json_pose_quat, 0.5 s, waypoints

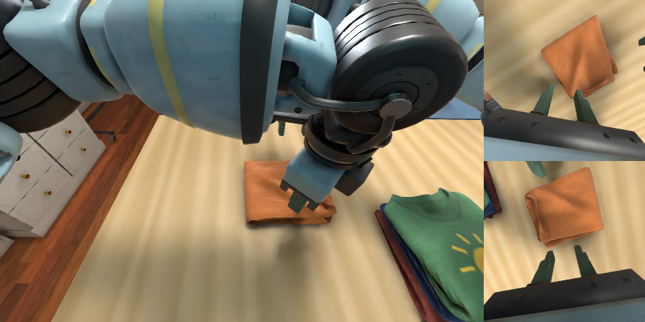R 563 -103 907, -20 -2 -98, 1 100 -2, 39. L 402 -95 904, 12 0 -99, 75 -65 9, 39. Base. Camera 233 1 1171, 67 1 -75, 2 -100 0
{"right": {"position": [0.563, -0.103, 0.907], "rotation": [0.101, -0.006, -0.995, 0.012], "gripper": 0.039}, "left": {"position": [0.402, -0.095, 0.904], "rotation": [0.025, 0.907, 0.416, 0.054], "gripper": 0.039}, "base": [0.000, 0.000, 0.000]}

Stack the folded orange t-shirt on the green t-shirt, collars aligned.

{"right": {"position": [0.564, -0.090, 0.907], "gripper": 0.042}, "left": {"position": [0.401, -0.084, 0.904], "rotation": [0.032, 0.828, 0.557, 0.053], "gripper": 0.042}}
